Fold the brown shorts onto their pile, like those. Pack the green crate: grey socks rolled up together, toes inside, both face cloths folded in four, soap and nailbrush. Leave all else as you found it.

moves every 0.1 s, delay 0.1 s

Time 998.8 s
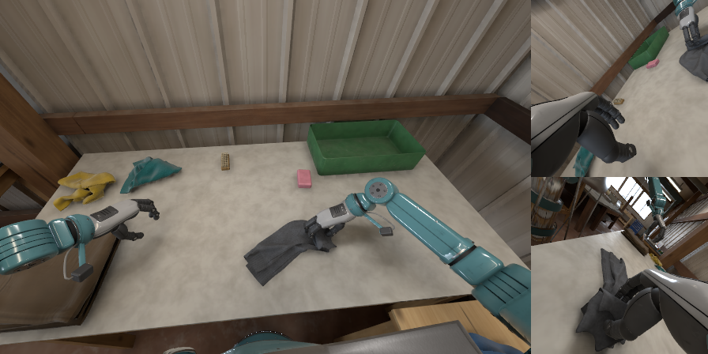C548 R547651324489599500401489493039t515521624i521574625m504575625e607596267 L425624317512597523455526414041t515481625i521426625m504426625e370552233 E492548

R501500501500500499500t500503500i500495500m500495500
R502500500500500499500i500497500
R502501500500500499500i500496500
R502501500500500499500t500503500i500497500m500496500
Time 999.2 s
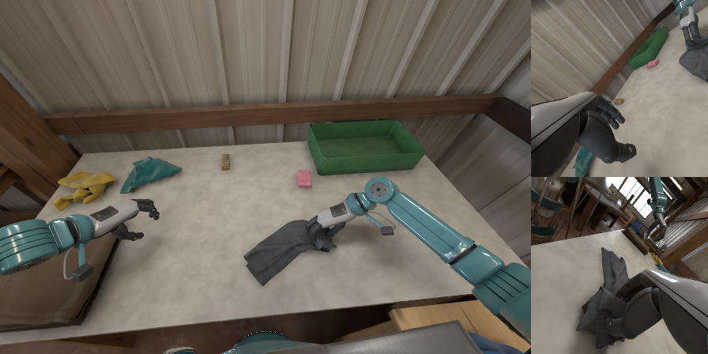C548 R548651324491600500401491493032t515523624i521570625m504571625e607596267 L425624317512597523455526414041t515481625i521426625m504426625e370552233 E492548

R502501500500500498500t500507499i500496499m500498499
R502500500t501520495i499487497m500493498
R502500500500500499500t503532488i499479493m500489496
R502500500500500499500t503530487i499480493m500489497
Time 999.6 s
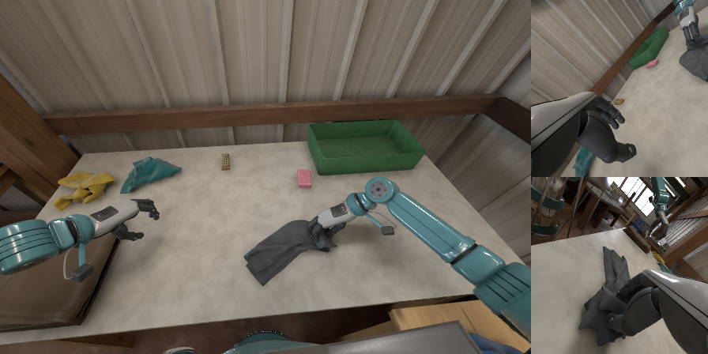C548 R549651324493600500401493493005t516541620i521558622m504563623e607596267 L425624317512597523455526414041t515481625i521426625m504426625e370552233 E492548

R502500500i499485494m500491497
R501500500500500499500t503521490i499484493m500493498
R502500500500500499500i500482493m501493498
R502500500500500499500t503522489i501481493m501493498
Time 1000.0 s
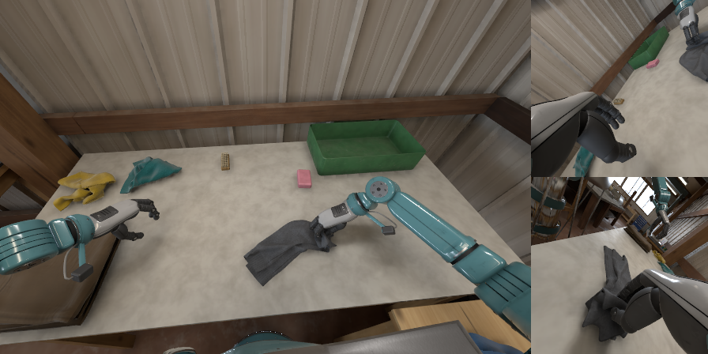C548 R550651324494600500400494493001t516542620i520559623m504558622e607595267 L425624317512597523455526414041t515481625i521426625m504426625e370552233 E492548

R502500500500500498500t503523488i500480492m501492498
R502500500t503525488i498480492m500492498
R502500501i499479491m500491497
Rt504526487
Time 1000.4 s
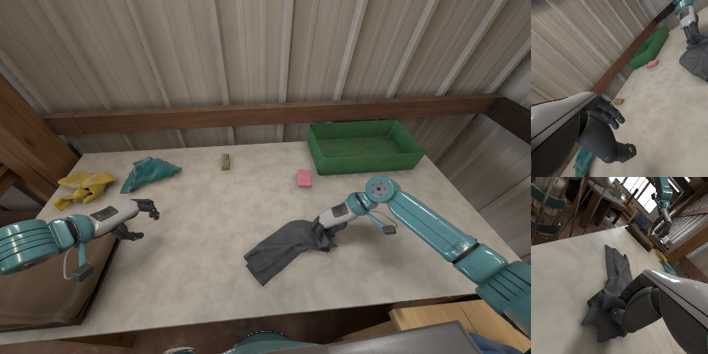C548 R551651324496600500400496493001t515541621i516558624m504557623e608595267 L425624317512597523455526414041t515481625i521426625m504426625e370552233 E492548

Rt505527486i504478490m500491496
R500500500
hold
Rm501491496
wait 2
R501498500t504528486
R501494499
R502488499500500501500i502477490
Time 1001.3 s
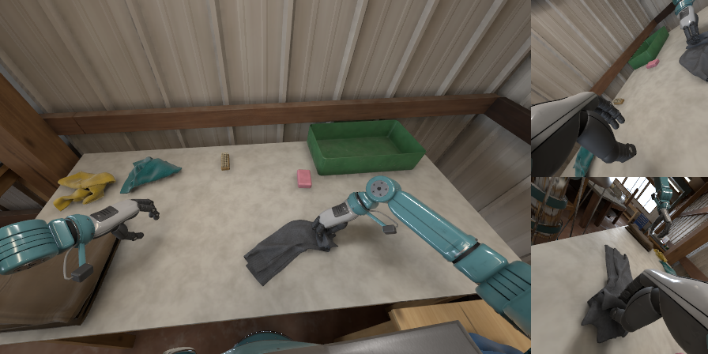C548 R551651324496600500400496493000t515542622i517558624m504556624e608594267 L425624317512597523455526414041t515481625i521426625m504426625e370552233 E492548

R503483499500500502500m501490496
R504479499500500504500t504528485i501476489
R505477499500500505500t503529485m500489495
R506475499500500505500
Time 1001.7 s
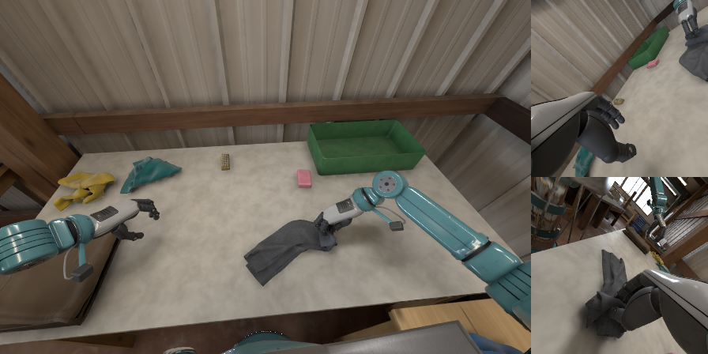C548 R552643324492600500401492493000t516542622i521557625m505556624e612592266 L425624317512597523455526414041t515481625i521426625m504426625e370552233 E492548

R507475499499500505500i499476489
R507475499499500506500
R507475499499500506500t504530484i499475488
R507476498499500506500m502489495
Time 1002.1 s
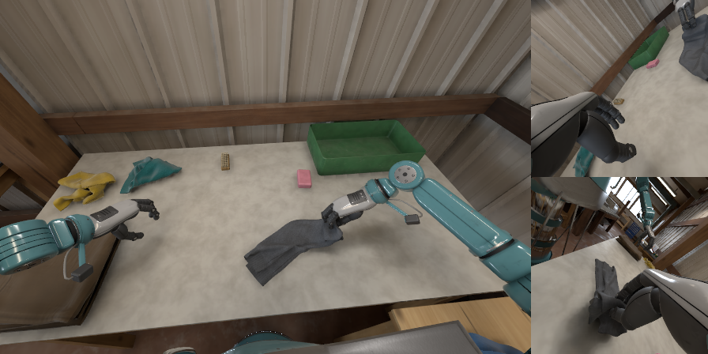C548 R555633323484599499402484493000t516542622i521557625m503556624e616588265 L425624317512597523455526414041t515481625i521426625m504426625e370552233 E492548

R508476498500500506500
R508476499500500506500
R508476500499500506500
R507478499499500505500e508490499
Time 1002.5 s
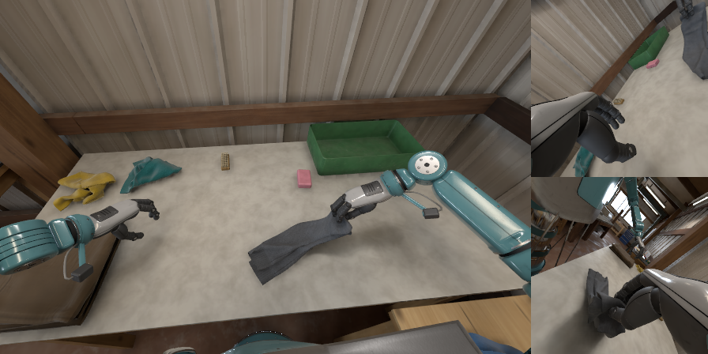C548 R557623323477597499403477493000t517542622i522557625m505556625e619586264 L425624317512597523455526414041t515481625i521426625m504426625e370552233 E492548

R506481499500500504500
R504487499500500503500
R502492500499499503500
R501496500
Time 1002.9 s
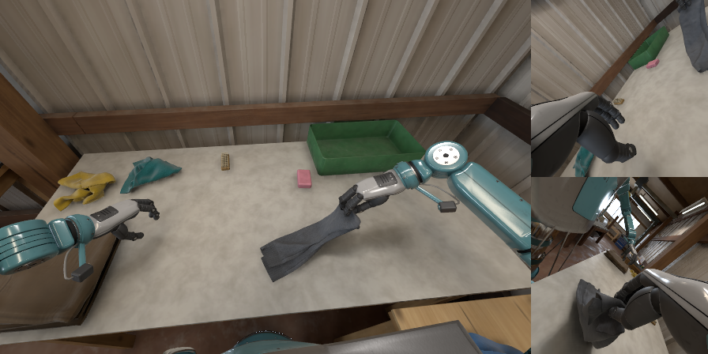C548 R559615322470596498405470493000t517542622i522557625m505556625e621583263 L425624317512597523455526414041t515481625i521426625m504426625e370552233 E492548

hold
hold
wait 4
R502497500
R505493500500500501500
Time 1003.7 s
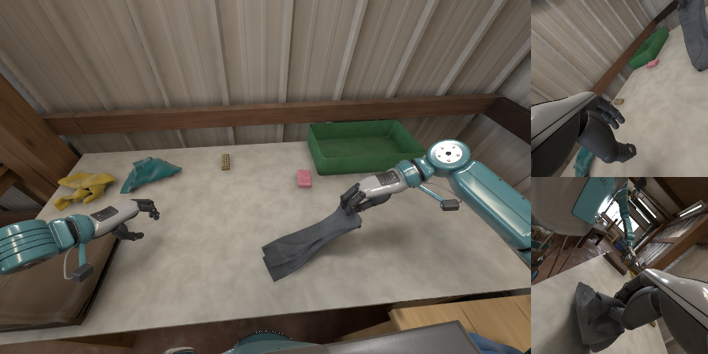C548 R560615322469595498405469493000t517542622i522557625m505556625e621583263 L425625317512597523455526414041t515481625i521426625m504426625e370552233 E492548

R509487499500500503500
R512481498500500504500
R516475498500501504500
R518472498500501505500
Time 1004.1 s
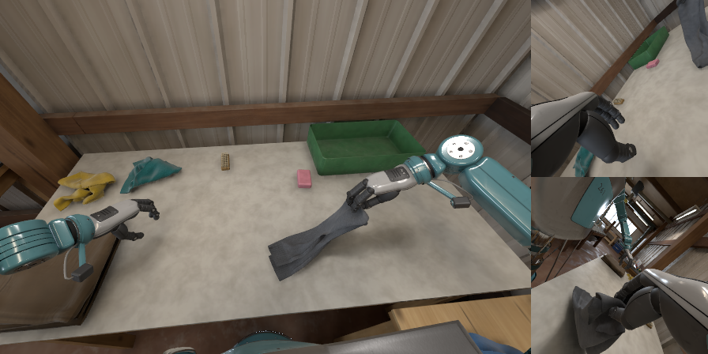C548 R564608322466594498406466493000t517542622i522557625m505556625e624579261 L425624317512597523455526414041t515481625i521426625m504426625e370552233 E492548

R518471498499500506500
R518471498499499506500
R519471498499500505500
R519471498500500505500
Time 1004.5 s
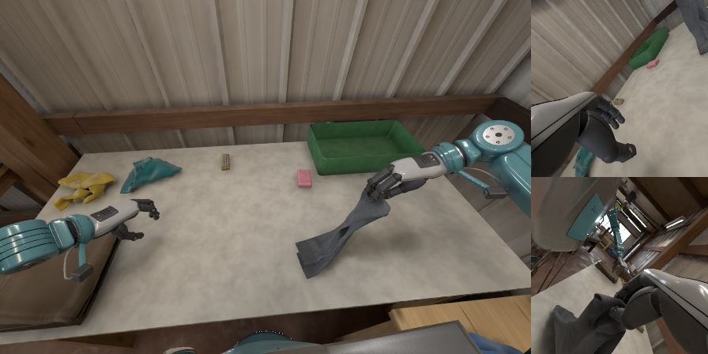C548 R571596321458591498409458494000t517542622i522557625m505556625e627575260 L425625317512597523455526414041t515481625i521426625m504426625e370552233 E492548

R519471498500500505500
R518472499499500505500
R518472499499500505500e506487500
R519471499499500505500
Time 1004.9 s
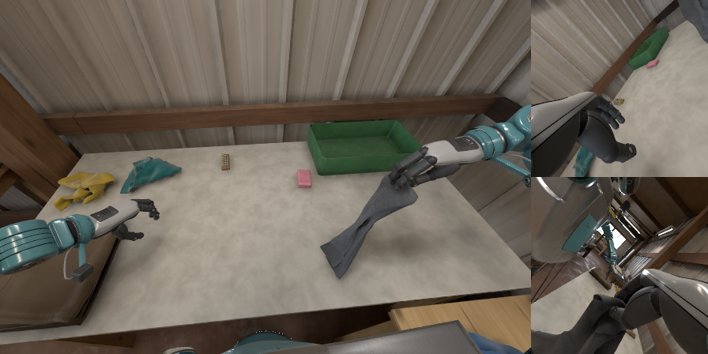C548 R579584320452588497413452494000t517542622i522557625m505556625e630570259 L425625317512597523455526414041t515481625i521426625m504426625e370552233 E492548

R519471498500500505500
R518472498500500505500
R517475499500500504500
R515478500499500503500m499488494
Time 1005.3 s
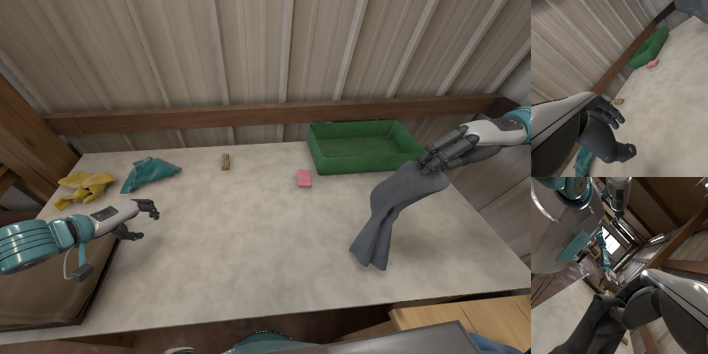C548 R586571320446584497416446494000t517542622i522558626m505556625e631566260 L425624317512597523455526414041t515481625i521426625m504426625e370552233 E492548

R510484500499500503500
R506490499
hold
R501499500m502488494
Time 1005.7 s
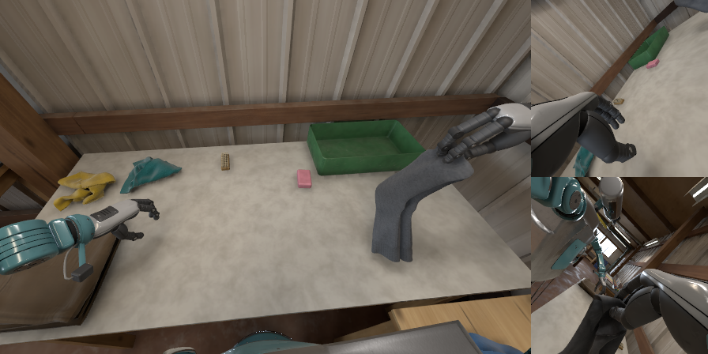C548 R590565319443582497418443495000t516542622i522557626m503556625e632564261 L425624317512597523455526414041t515481625i521426625m504426625e370552233 E492548

hold
hold
hold
hold
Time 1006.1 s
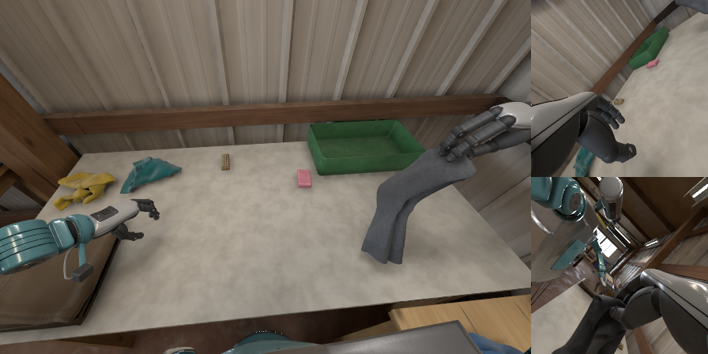C548 R590565319443582497418443495000t517542622i522558626m504556625e632564261 L425624317512597523455526414041t515481625i521426625m504426625e370552233 E492548

hold
hold
hold
hold
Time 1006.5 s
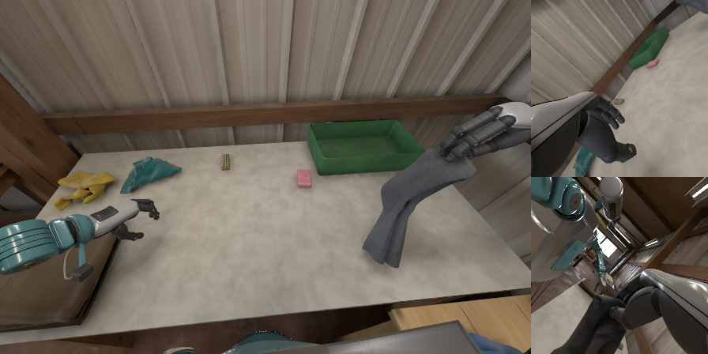C548 R590565320443582497418443495000t517542622i522558626m504556625e632564261 L425624317512597523455526414041t515481625i521426625m504426625e370552233 E492548

hold
hold
hold
hold
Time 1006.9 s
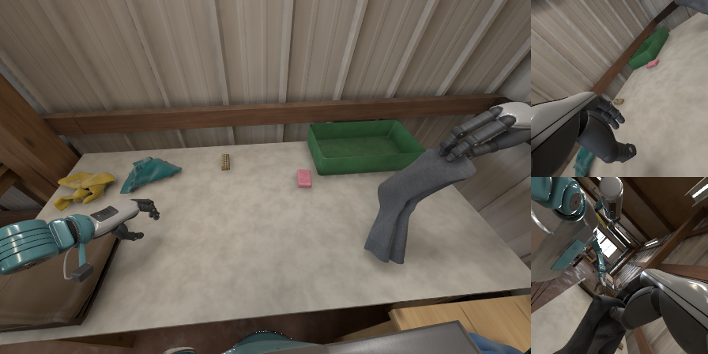C548 R590565320443582497418443495000t517542622i522558626m504556625e632564261 L425624317512597523455526414041t515481625i521426625m504426625e370552233 E492548

hold
hold
hold
hold
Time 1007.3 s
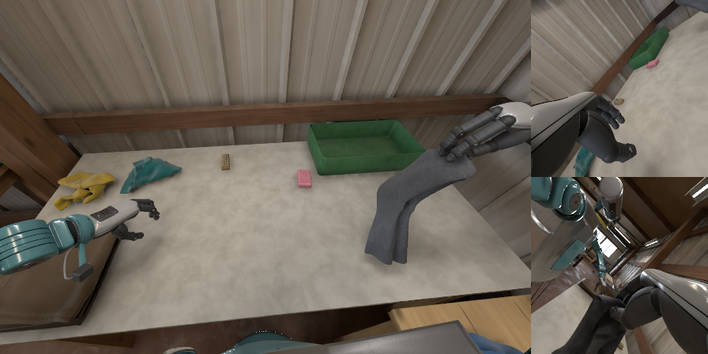C548 R590565320443582497418443495000t517542622i522558626m504556625e632564261 L425624317512597523455526414041t515481625i521426625m504426625e370552233 E492548

hold
hold
hold
hold
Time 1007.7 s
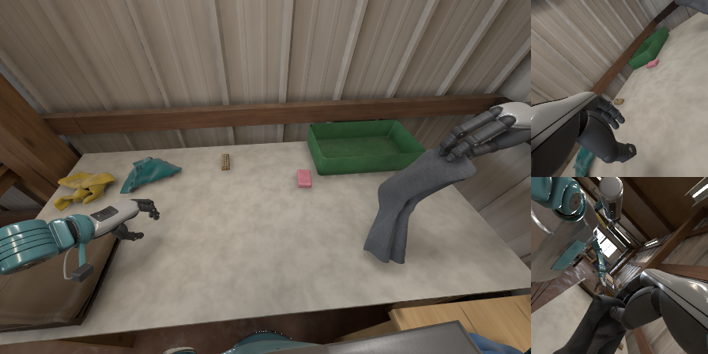C548 R590565320443582497418443495000t517542622i522558626m504556625e632564261 L425624317512597523455526414041t515481625i521426625m504426625e370552233 E492548

hold
R498502500
R495505500
R491509499
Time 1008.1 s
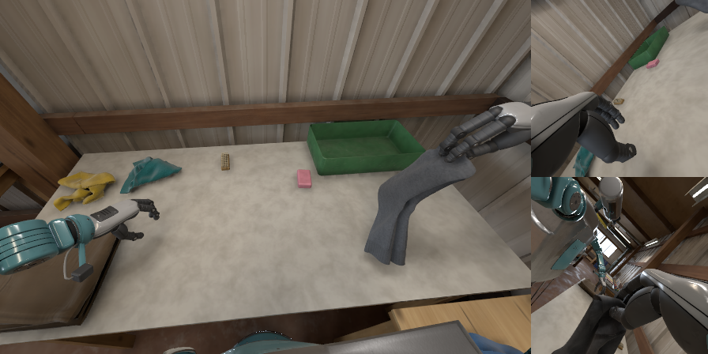C548 R590566320443582497418443495000t517542622i522558626m504556625e632565261 L425624317512597523455526414041t515481625i521426625m504426625e370552233 E492548

R487514499500499500500
R483518499e497510497
R480520499e497511496
R479521499e496512496
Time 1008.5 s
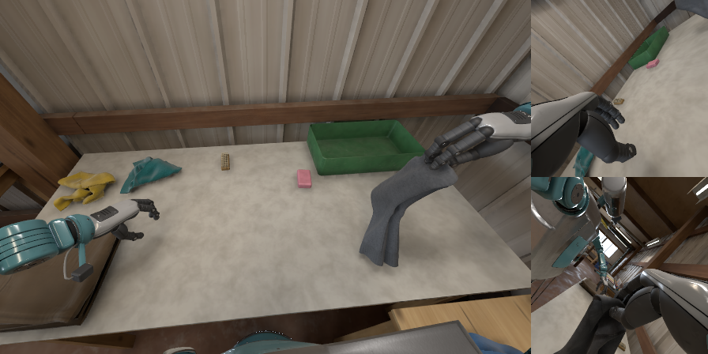C548 R584572319443582496418443494000t517542622i522558626m504556625e630569259 L425625317512597523455526414041t515481625i521426625m504426625e370552233 E492548

R479521499
R480521499
R479521499500500499500
R479520499
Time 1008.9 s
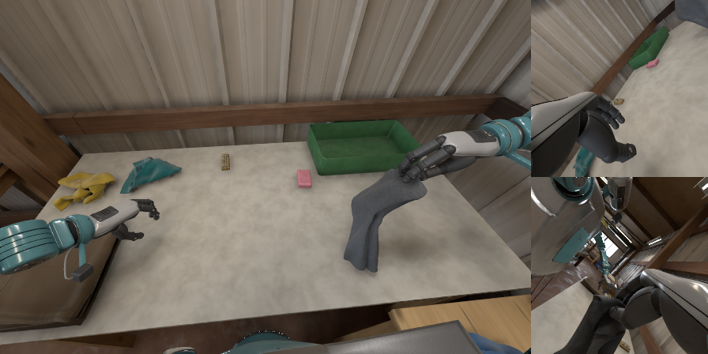C548 R575581319443582496418443494000t517542622i522558626m504556625e628574258 L425625317512597523455526414041t515481625i521426625m504426625e370552233 E492548

R479520499500500499500
R479520499
R479520498501500499500
R479520499501500499500
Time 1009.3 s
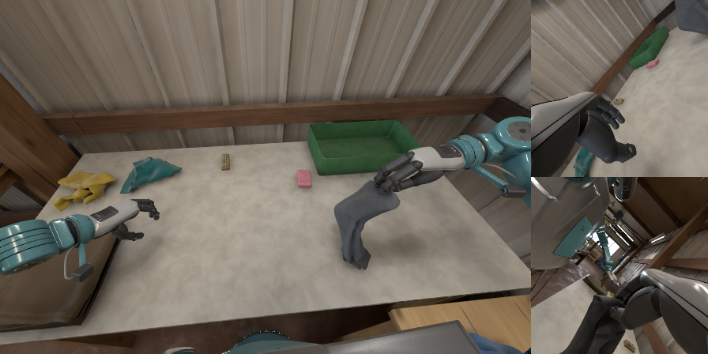C548 R566590318445583496417444494000t517542622i522557626m504556625e625579258 L425625317512597523455526414041t515481625i521426625m504426625e370552233 E492548

R479520499500500499500
R479520499500500499500e495508501
R479520498500500498500
R479520498
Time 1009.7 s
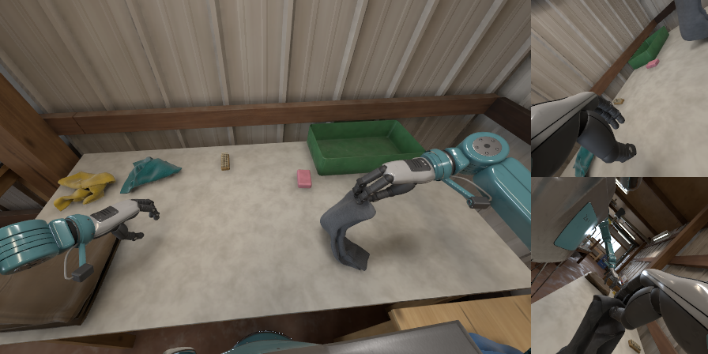C548 R557598318446584496416446494000t517542622i522557626m504556625e623583258 L425624317512597523455526414041t515481625i521426625m504426625e370552233 E492548

R479520499500500499500
R479520499i497475488
R479520499501500499500
R479520498501500498500
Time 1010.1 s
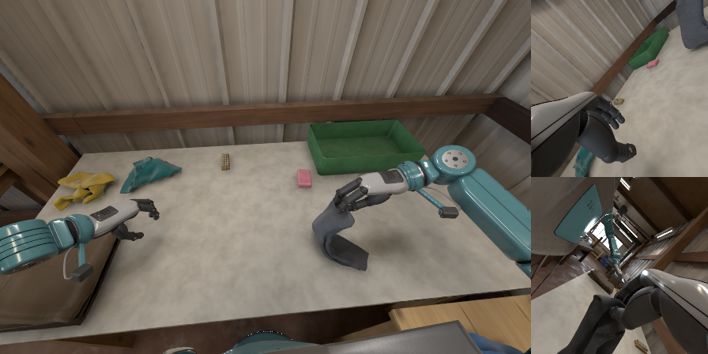C548 R548607317448585496415448493000t516542622i522558626m504556625e618588259 L425624317512597523455526414041t515481625i521426625m504426625e370552233 E492548

R479520499i498474488
R479520499500501498500
R478520499
R478520498500500498500t504531484
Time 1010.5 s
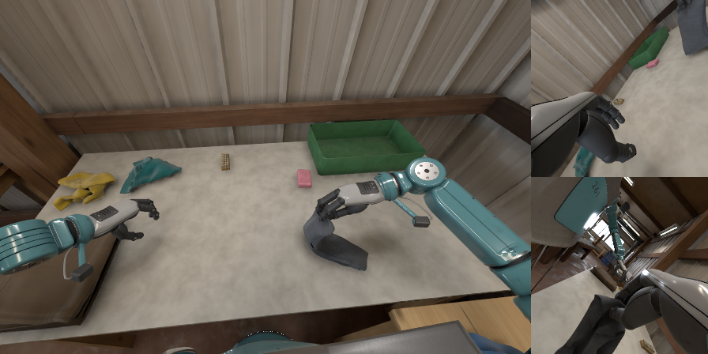C548 R539615317450587497414450494000t516542622i521557626m504555625e614593260 L425624317512597523455526414041t515481625i521426625m504426625e370552233 E492548

R478520498500500498500i498474487
R478519499500500497500
R478519499500500497500t504531483m500487493
R478519499501500497500
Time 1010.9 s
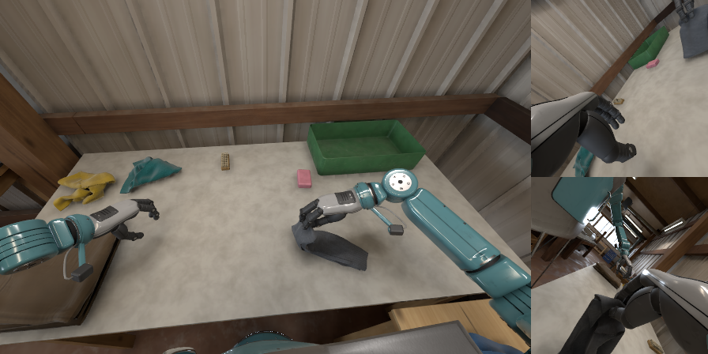C548 R530624316453588496412453493000t517542623i522557626m504556625e608597262 L425624317512597523455526414041t515481625i521426625m504426625e370552233 E492548

R478520498501500496500
R478519498501500496500i497473487
R478519499500500497500m503490495
R478519499500500497500t503532483
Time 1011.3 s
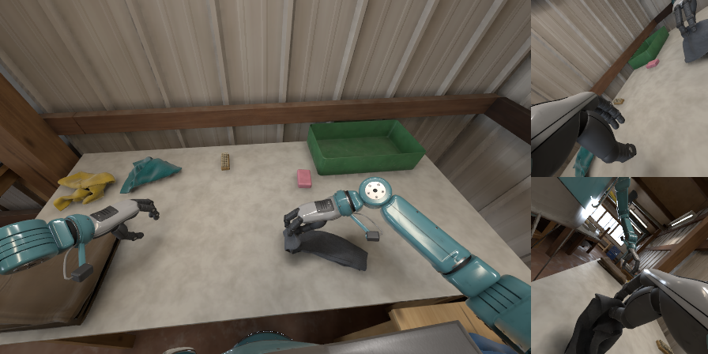C548 R521632315458591497410458493000t517542623i522557626m502553624e601601264 L425624317512597523455526414041t515481625i521426625m504426625e370552233 E492548

R478519498500501496500
R476517498501500496500
R475516498501500496500m501489494
R474514498501500496500t503532482
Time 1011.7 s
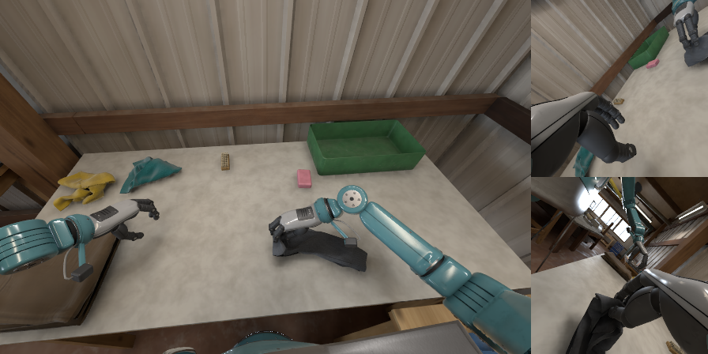C548 R511640315463593497408462493000t517542623i522557626m504553625e594604266 L425624317512597523455526414041t515481625i521426625m504426625e370552233 E492548

R474512498500500496500
R476510499500500497500
R479509499500500497500
R485506499
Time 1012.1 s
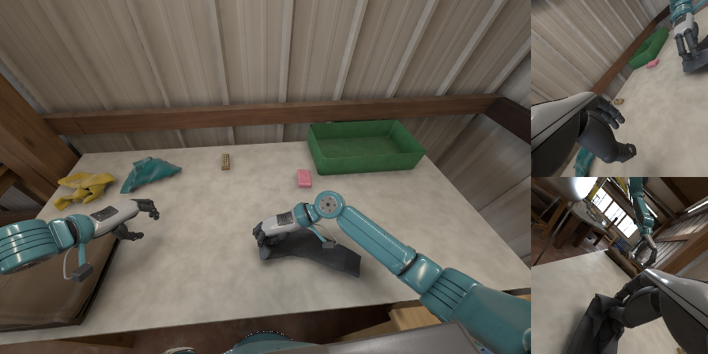C548 R502645314467594497406467493000t517542623i522557626m503553624e588606268 L425624317512597523455526414041t515481625i521426625m504426625e370552233 E492548

R491503499
R496501499
hold
hold
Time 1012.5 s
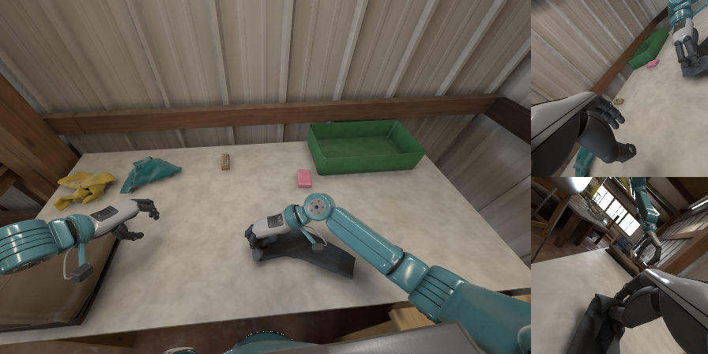C548 R498646314469595497405469493000t517542623i522557626m503553624e584607269 L425624317512597523455526414041t515481625i521426625m504426625e370552233 E492548

hold
R501500500
R502500501500501502500
R504500501500501506500
R506499501500500509500
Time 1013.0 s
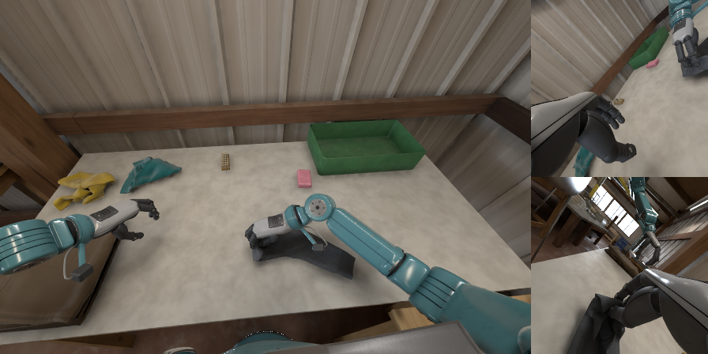C548 R498646314465594498407465493000t517542623i522557626m503553624e585607268 L425624317512597523455526414041t515481625i521426625m504426625e370552233 E492548

R508499501499500511500
R509499501499500512500
R509500501499500513500
R510500501499501513500i497472486
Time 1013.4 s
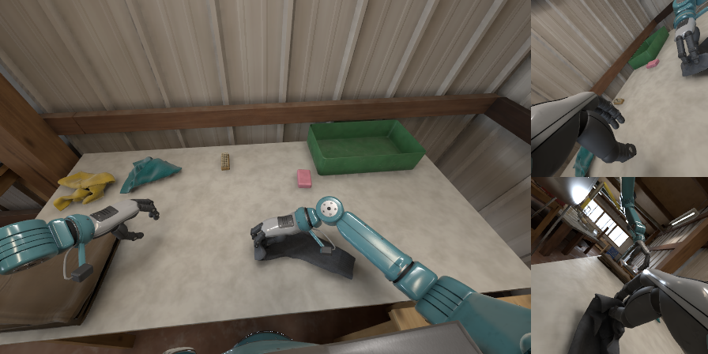C548 R501645314450586497414449494000t517542623i522557626m503553625e587608264 L425624317512597523455526414041t515481625i521426625m504426625e370552233 E492548

R510502501499501512500
R510504501500500510500
R510504501500500507500
R510505501500500505500
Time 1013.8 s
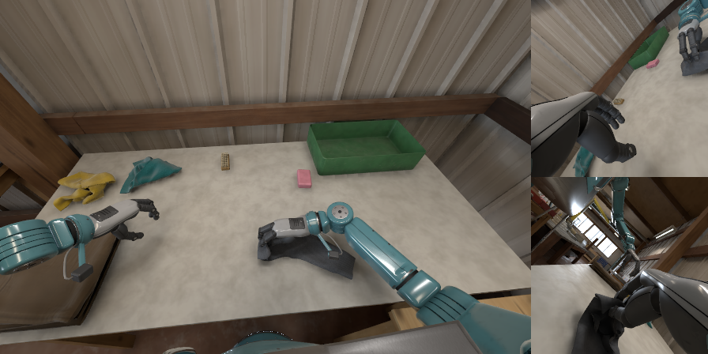C548 R505646315437578497422437495000t517543623i522557626m503553625e586609261 L425624317512597523455526414041t515481625i521426625m504426625e370552233 E492548

R510506501499500504500
R509507501499500503500
R508508501500500502500
R507508501
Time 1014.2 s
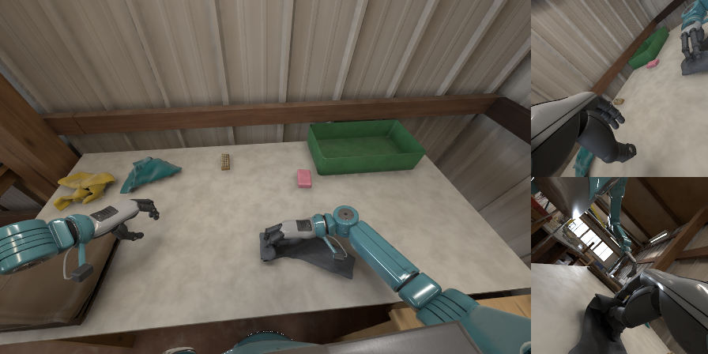C548 R509649315434575496425434495000t517543623i522558626m503553625e586610260 L425624317512597523455526414041t515481625i521426625m504426625e370552233 E492548

R507508501
R507508501
R506507501
R505506501
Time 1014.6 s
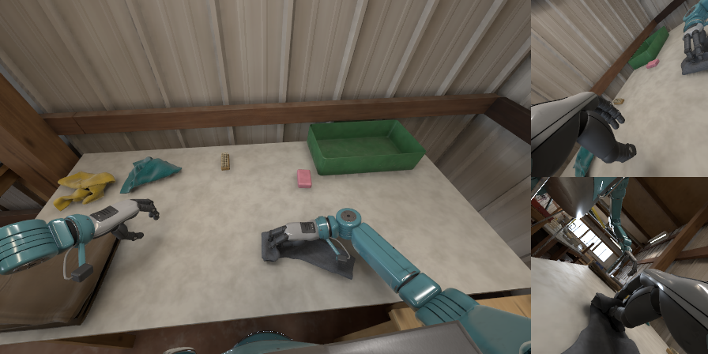C548 R511652315434575496426433495000t517543623i522557626m503553625e586610260 L425624317512597523455526414041t515481625i521426625m504426625e370552233 E492548

R504505501
hold
R501502500
hold
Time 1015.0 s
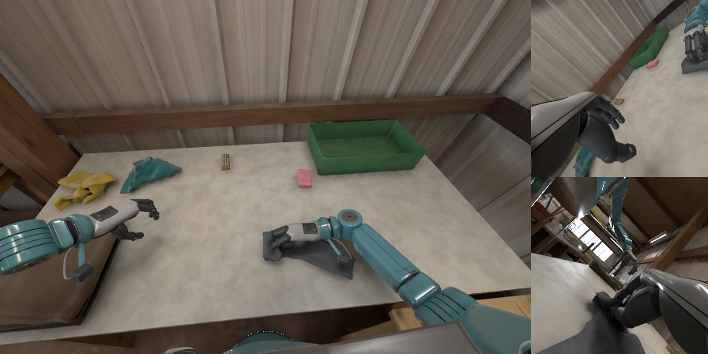C548 R513653316434575496426433495000t517543623i522557626m503553625e586610261 L425624317512597523455526414041t515481625i521426625m504426625e370552233 E492548

hold
R500500500
hold
R500500500t503529485i497474488m502490495
R499499500t501516493i498484493m502496497
R498498500t499498500i499498498m501504500
R498498500t498491501i499503499m501507500
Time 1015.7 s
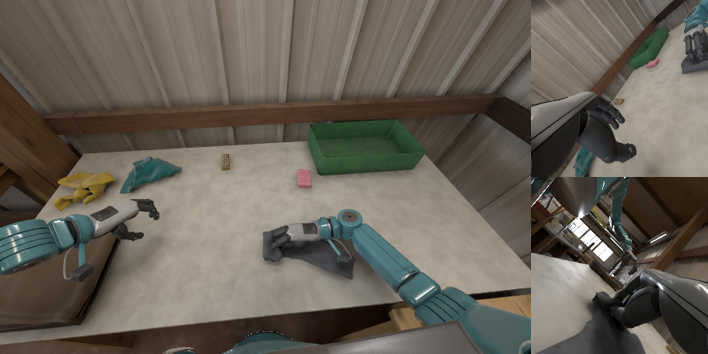C548 R512653316434575496425434495000t517542623i522558626m504554625e586610261 L425624317512597523455526414041t515481625i521426625m504426625e370552233 E492548

R497498500t498491501
R497498500t498489501i500506500m500507501
R497498500t499494501
R498498500t500495500i500504500m500504500
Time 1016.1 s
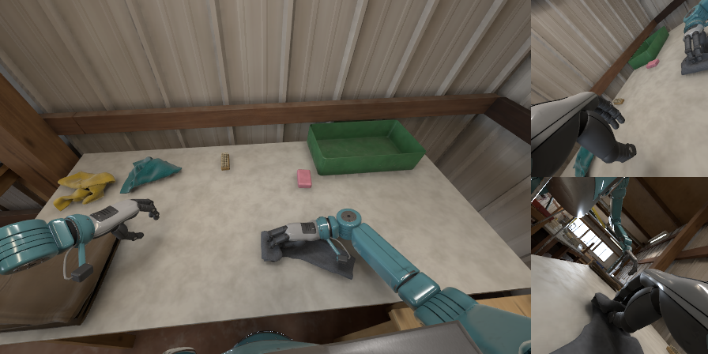C548 R511653316434575496425434495013t515533624i521561625m504561625e585610261 L425624317512597523455526414041t515481625i521426625m504426625e370552233 E492548

hold
R499499499
R501500500t500498500i500503500m500503500
R503499500m500502500
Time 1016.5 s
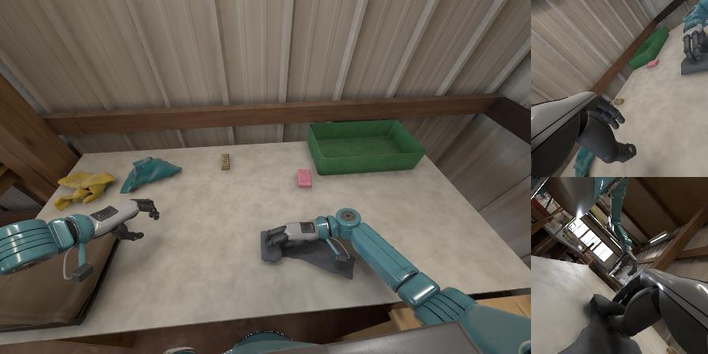C548 R511652316434575496425434495022t515528624i521565625m504565625e585610261 L425624317512597523455526414041t515481625i521426625m504426625e370552233 E492548

R507498501
R512497501
R514494501500500497500t500496500i500503500m500503500
R512490501500499491500
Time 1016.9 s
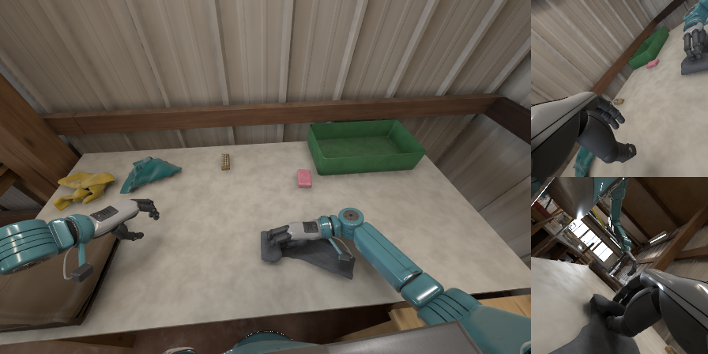C548 R514651316434575496425434495025t515527624i521567625m504567625e587609260 L425624317512597523455526414041t515481625i521426625m504426625e370552233 E492548

R507486501501499486500
R502484501501499483500e522487508
R498485500501500482500t501498500i500502500m500503500
R495487499501500482500
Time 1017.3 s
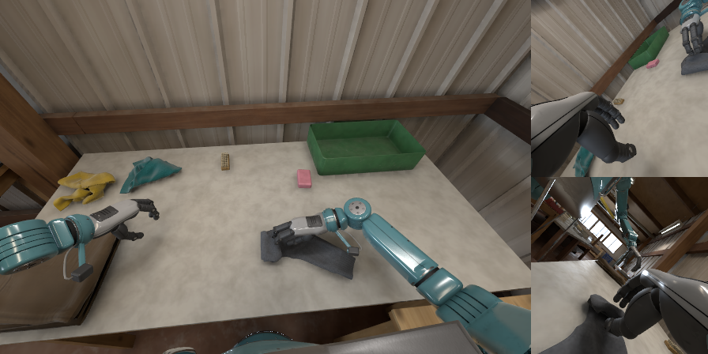C548 R517646316451587496413451494032t515523624i521570625m504570625e597604263 L425624317512597523455526414041t515481625i521426625m504426625e370552233 E492548

R492491499501500482500t500498500m500502500
R490495499501500481500i500501500
R488498500501500481500
R487499500501500481500
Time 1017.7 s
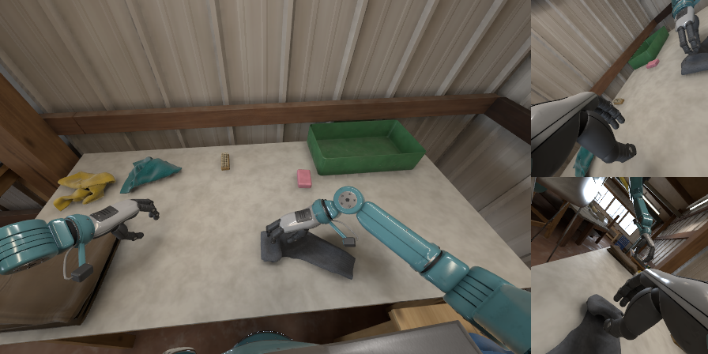C548 R515643316477597498403477493036t515521624i521572625m504572625e596601270 L425624317512597523455526414041t515481625i521426625m504426625e370552233 E492548

R486500499501500481500
R485500499501500481500
R486500499501500482500
R488500500501500484500
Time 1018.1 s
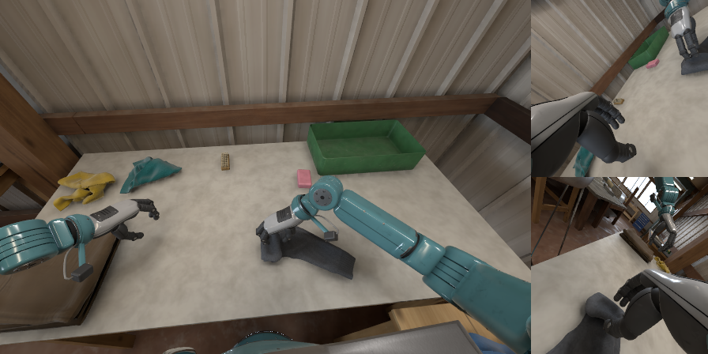C548 R510643316504600500400504493036t515521624i521572625m504572625e587600279 L425624317512597523455526414041t515481625i521426625m504426625e370552233 E492548

R491500500501500488500
R494500500501500492500
R497500499501500495500
hold
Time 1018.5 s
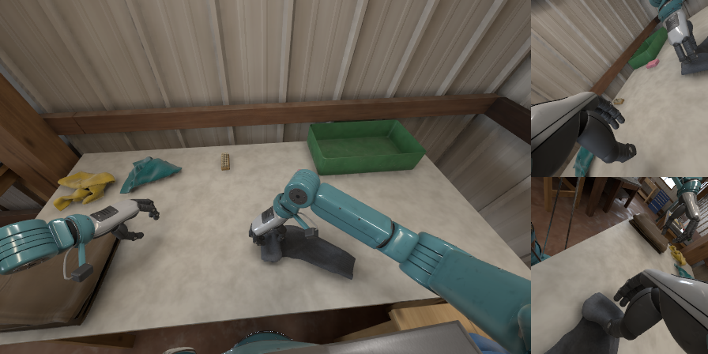C548 R507643316520598501402520493036t515521624i521572625m504572625e581599283 L425624317512597523455526414041t515481625i521426625m504426625e370552233 E492548

hold
hold
R499502500500500499500t500502500i500498500m500499500
R498503500500500497500t501507499i500496499m500498499
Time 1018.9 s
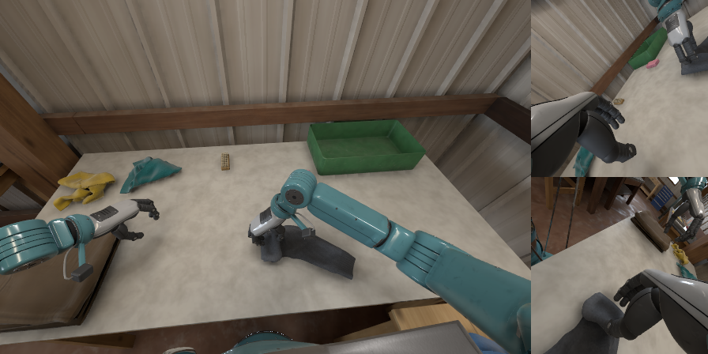C548 R507643316521598501403522493036t515521624i521572625m504572625e581599284 L425624317512597523455526414041t515481625i521426625m504426625e370552233 E492548

R495506501500499494500t500502500i500498500m500499500
R493508501501499491500t500499500i500501500
R491510501501500489500
R491511501501500488500
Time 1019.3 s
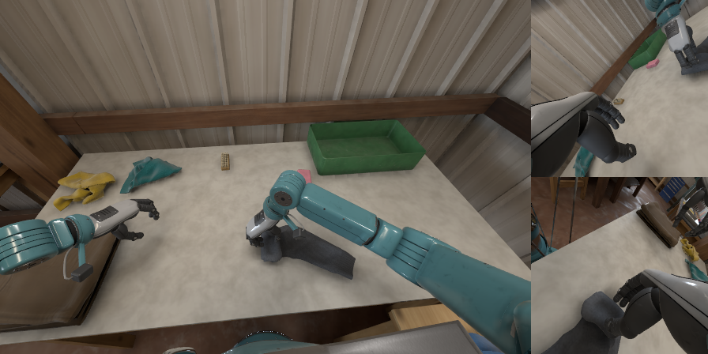C548 R505646316533594502406533493033t515523624i521571625m504571625e574599286 L425624317512597523455526414041t515481625i521426625m504426625e370552233 E492548

R494513501501500491500
R497514501501500495500
R500513501
R501511500500500499500
